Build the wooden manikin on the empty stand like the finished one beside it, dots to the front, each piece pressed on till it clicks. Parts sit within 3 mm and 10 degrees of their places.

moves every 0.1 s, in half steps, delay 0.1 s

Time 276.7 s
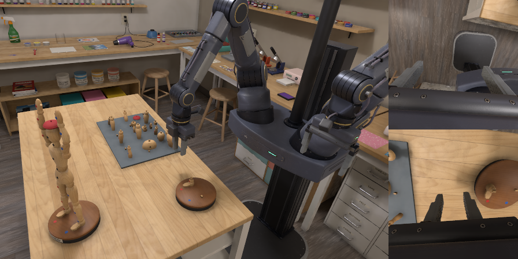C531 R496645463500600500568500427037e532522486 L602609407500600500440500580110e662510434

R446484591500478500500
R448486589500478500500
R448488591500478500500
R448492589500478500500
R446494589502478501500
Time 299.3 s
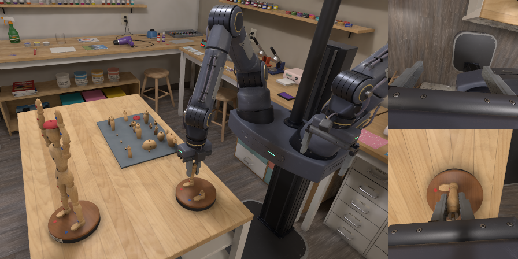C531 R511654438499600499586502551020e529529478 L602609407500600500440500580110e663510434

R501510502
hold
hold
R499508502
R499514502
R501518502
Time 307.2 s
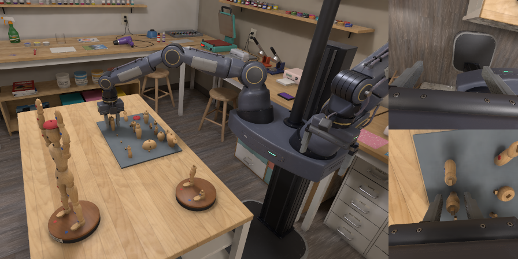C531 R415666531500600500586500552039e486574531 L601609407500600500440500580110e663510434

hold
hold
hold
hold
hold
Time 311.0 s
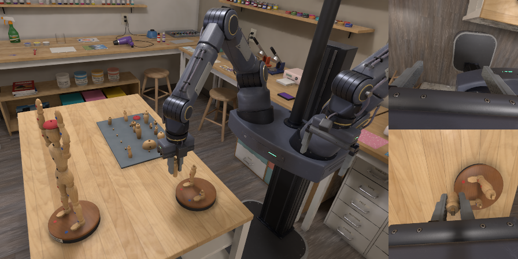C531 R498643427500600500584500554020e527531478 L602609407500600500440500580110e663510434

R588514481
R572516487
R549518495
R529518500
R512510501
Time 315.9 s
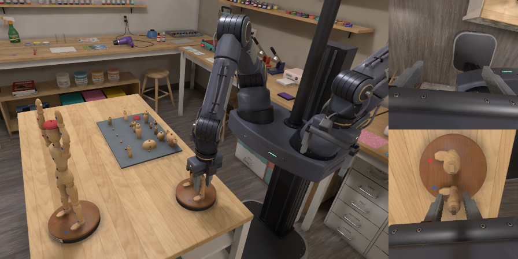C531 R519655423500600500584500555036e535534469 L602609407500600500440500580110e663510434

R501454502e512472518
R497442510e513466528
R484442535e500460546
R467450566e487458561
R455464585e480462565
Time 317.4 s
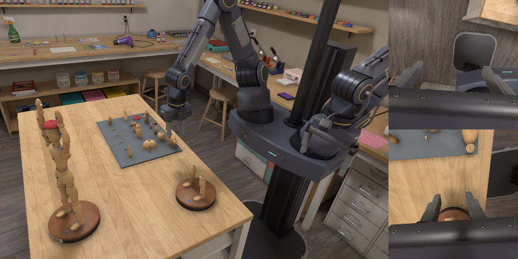C531 R491636476500600499585500553045e525516511 L601609407500600500440500580110e662509434

R453500595500502500500
R453502593
R453502595500502500500
R453504593
R453504593
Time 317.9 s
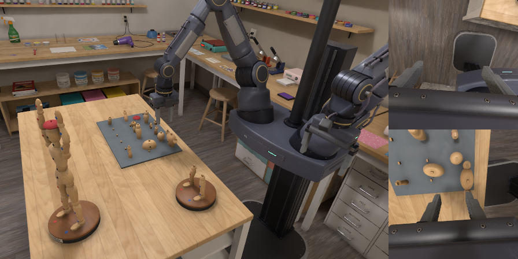C531 R478637502501600500585500552045e521517524 L601609407500600500440500580110e662509434

R453504593502502501500
R454506591
R454510591499502502500e478520525
R453512593
R453514593
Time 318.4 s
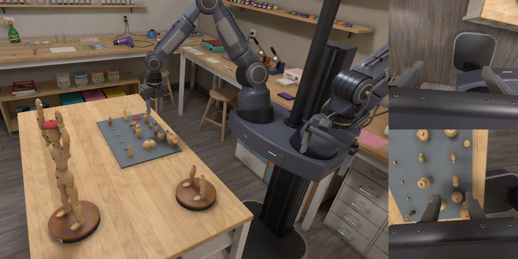C531 R465639527500600500586500551045e516521534 L601609407500600500440500580110e662509434

R454516589500502500500
R462520577
R471522558
R483524539
R493520519
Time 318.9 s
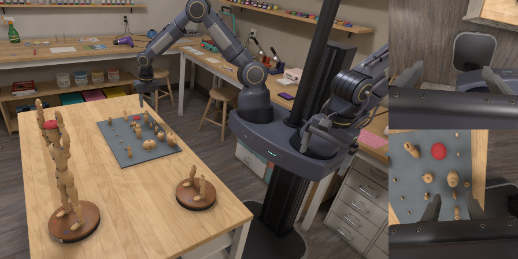C531 R453644549501600499587500550045e508531542 L601609407500600500440500580110e662509434

R498510508
R501502502
hold
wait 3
R502498499
R503496497
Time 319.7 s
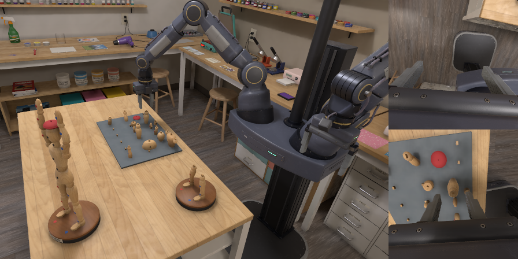C531 R452647551500600500587500550045e506533543 L601609407500600500440500580110e662509434

hold
hold
hold
R503508503
R501518504502498501500
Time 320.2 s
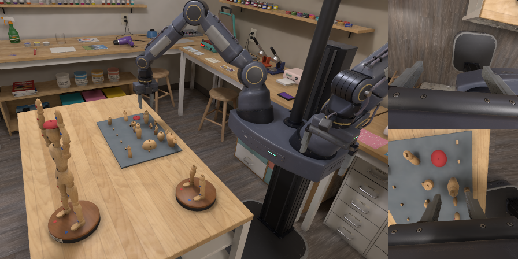C531 R452647551500600500587500550045e506533543 L601609407500600500440500580110e662509434

R501534502
R502548501
R502556501
R500554500499500502500
R502542501
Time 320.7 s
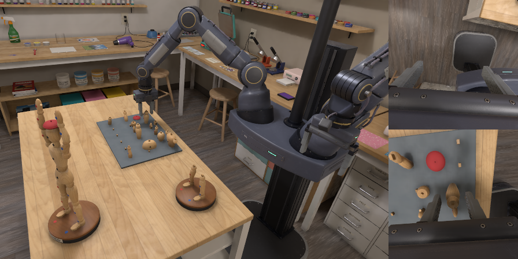C531 R452659552500600500586499551045e502539543 L601609407500600500440500580110e662509434

R502526499
R502512499
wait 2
R502498501500500500460
R502498501500500500460
R502498501500500500460
hold
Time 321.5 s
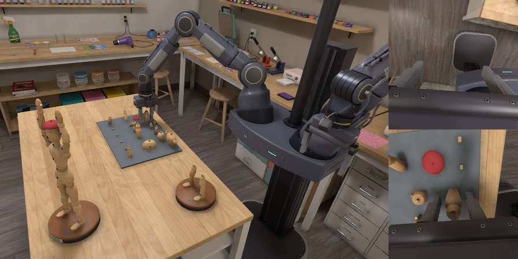C531 R452665551500600500586500551045e499544543 L601609407500600500440500580110e662509434

hold
R502498501500500500466
hold
hold
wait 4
R504486501
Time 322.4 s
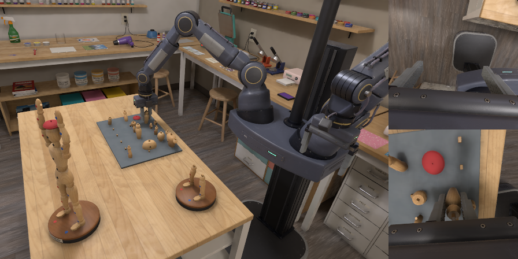C531 R452665552500600500586500551026e499544543 L601609407500600500440500580110e662509434

R504472499
R505454495
R508442486
R521436462e532450474
R534438439
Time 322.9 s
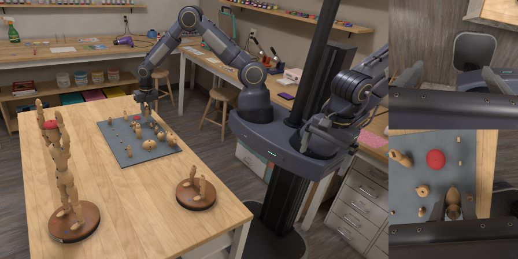C531 R452656550500600500586500551026e503537543 L601609407500600500440500580110e662509434

R542444423
R546452415
R547462413
R548466410
R548470412
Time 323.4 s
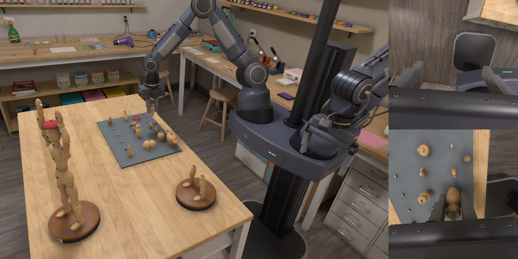C531 R463642530500600500586500551026e514523533 L601609407500600500440500580110e662510434

R549472412
R550474410
R551476408
R549478408e525482461
R548480410
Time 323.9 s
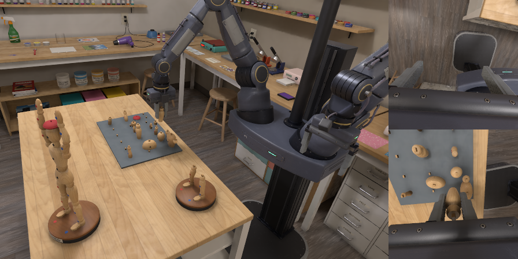C531 R476635505500600501586500551026e522516525 L601609407500600500440500580110e662510434

R548482410
R551482408
R550484410
R550484410
R549486408
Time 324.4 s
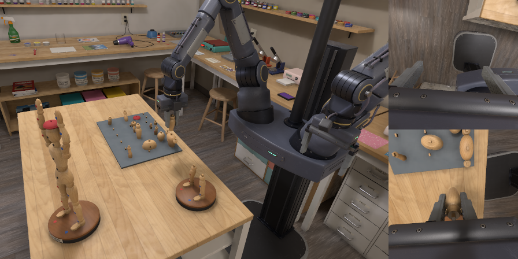C531 R490630479500600501586500551026e528513515 L601609407500600500440500580110e662509434

R548488410
R549490408
R550490410
R550494410e522510442
R548498412
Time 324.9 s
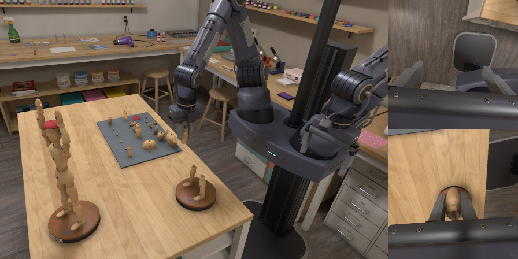C531 R503627454500600501586500551026e533514501 L601609407500600500440500580110e662509434

R539504426
R533510441
R523514463
R512516480
R506510493
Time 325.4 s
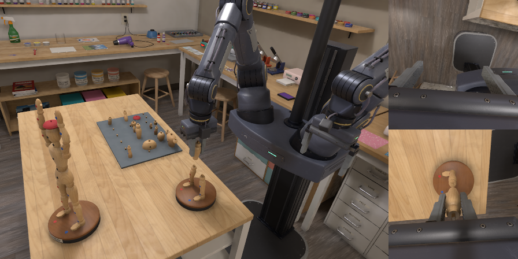C531 R513629435500600501586500551026e537518488 L602609407500600500440500580110e663510434

hold
hold
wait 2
R499500504
R496500505
hold
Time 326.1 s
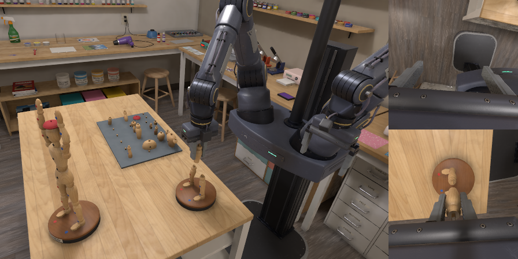C531 R513631434500600500586500551026e537519487 L602609407500600500440500580110e663510434

hold
hold
R498502506
R497508510
R495512511
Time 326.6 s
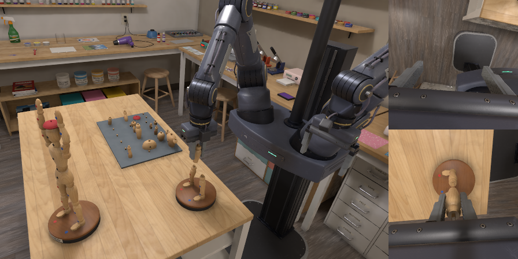C531 R513631434500600500586500551026e536519487 L602609407500600500440500580110e663510434

R497514512
R498512508
R499510504
R499508502
R501508502
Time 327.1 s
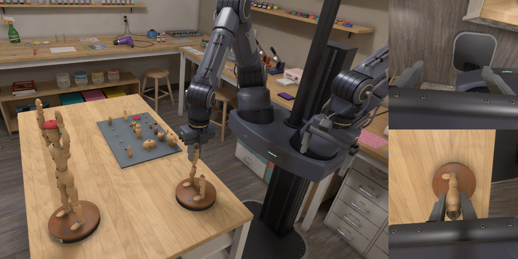C531 R512635436500600500586500551026e535520486 L602609407500600500440500580110e663510434

R501508502
R501508502
R501510502
R501512502
hold
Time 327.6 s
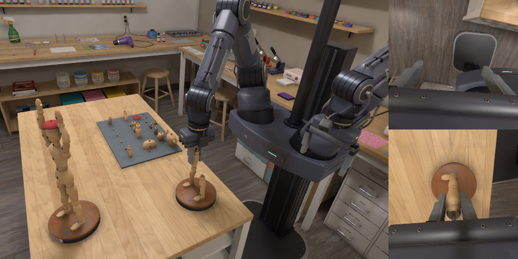C531 R512638436500600500586500551026e534521485 L602609407500600500440500580110e663510434

hold
R499502502
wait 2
R501508502
R501514502
R501518502
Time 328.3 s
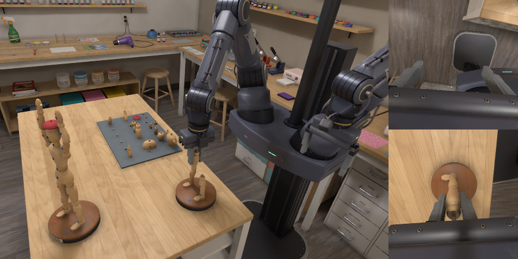C531 R512638436500600500586500551026e534522484 L602609407500600500440500580110e662510434

R499520504
hold
hold
hold
R500506506
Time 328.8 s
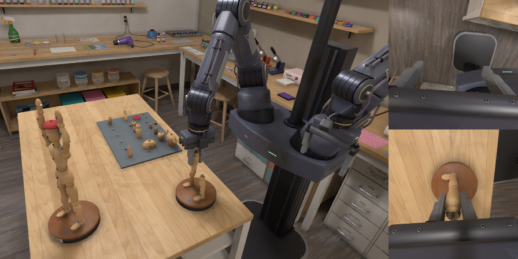C531 R512639435500600500586500551026e534522484 L602609407500600500440500580110e662510434

R500494506
R501492504
hold
hold
hold
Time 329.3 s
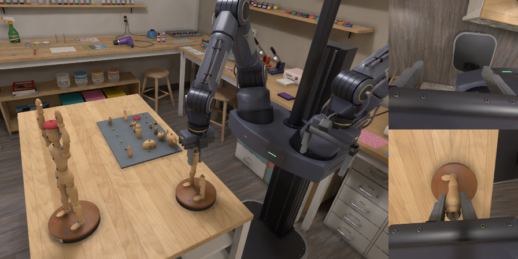C531 R512639436500600500586500551026e534522484 L601609407500600500440500580110e663510434

R501492502501500498516
hold
hold
hold
hold
R501498502
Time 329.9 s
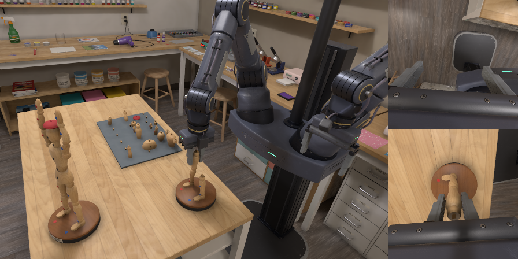C531 R512638436500600500586500551037e534522485 L602609407500600500440500580110e663510434

hold
hold
hold
hold
hold
R501488502500500500503
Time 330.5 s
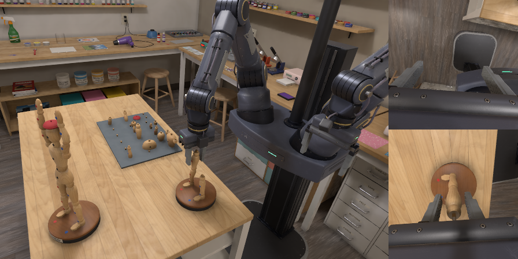C531 R512638436501600500586499551042e533522485 L602609407500600500440500580110e663510434

R501474502
R500454500
R496440505
R479442530
R460450555e500474554
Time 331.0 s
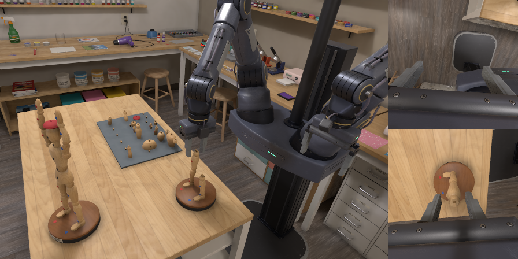C531 R511627437501600500586499551045e535518489 L602609407500600500440500580110e663510434

R446468574e493480554
R441486579
R435496584
R435500584
R437504584
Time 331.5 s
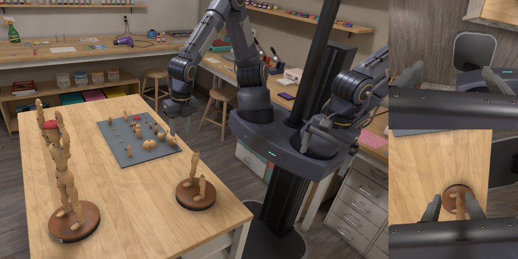C531 R495622457501600500586499551045e532514504 L601609407500600500440500580110e662510434

R440506581499498502500
R438510582
R438512582
R437514584
R438516582
